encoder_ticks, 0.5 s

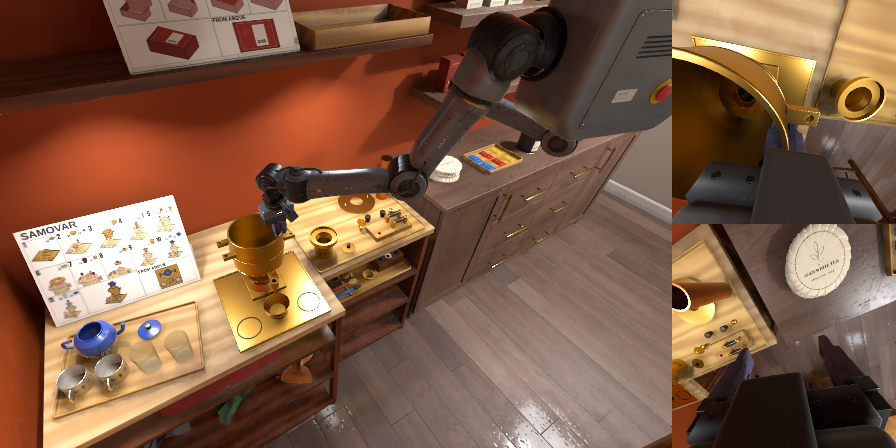R joints 18 -7 -36 87 19 -106 17, 464 0 1092, 0 0 -100, 0 -100 0, 94. L joints 6 17 70 70 -17 -90 -40, 224 694 980, -1 -3 -100, 22 -97 3, 8. Torso joints 703. Base. Camera -565 763 1732, 71 -22 -67, -28 -96 3
2252,1973,1642,3037,2266,841,2246,94,2119,2239,2842,2847,1849,1026,1587,8,703,0,0,2048

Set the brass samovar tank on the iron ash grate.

2252,1973,1642,3036,2266,842,2246,94,2108,2242,2823,2831,1858,1058,1597,0,703,0,0,2048
